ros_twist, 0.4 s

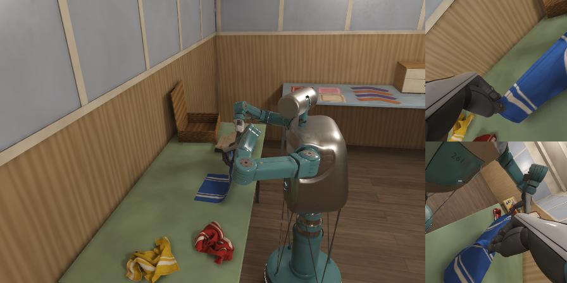R 428 -157 241, 20 16 -97, -15 98 13, 0, tips 10 46 123, 20 38 120, 5 57 128. L 443 83 241, 4 0 -100, -100 6 -4, 0, tips 17 -38 125, 22 -51 126, 5 -43 123. Base. Camera 270 1487 1040, 16 -89 -43, -99 -17 -3

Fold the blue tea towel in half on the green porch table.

right_twist: {linear: {x: -0.056, y: 0.003, z: -0.052}, angular: {x: 0.01, y: 0.16, z: 0.00}}
right_gripper: {position: 0.000}
right_thumb: {thumb_x: 0.000, thumb_y: 0.000, thumb_z: 0.000}
right_index: {index_x: 0.000, index_y: 0.000, index_z: 0.000}
right_middle: {middle_x: 0.000, middle_y: 0.000, middle_z: 0.000}
left_twist: {linear: {x: -0.056, y: 0.002, z: -0.052}, angular: {x: 0.02, y: 0.27, z: 0.00}}
left_gripper: {position: 0.000}
left_thumb: {thumb_x: 0.000, thumb_y: 0.000, thumb_z: 0.000}
left_index: {index_x: 0.000, index_y: 0.000, index_z: 0.000}
left_middle: {middle_x: 0.000, middle_y: 0.000, middle_z: 0.000}
cmd_vel: {linear: {x: 0.000, y: 0.000}, angular: {z: 0.000}}
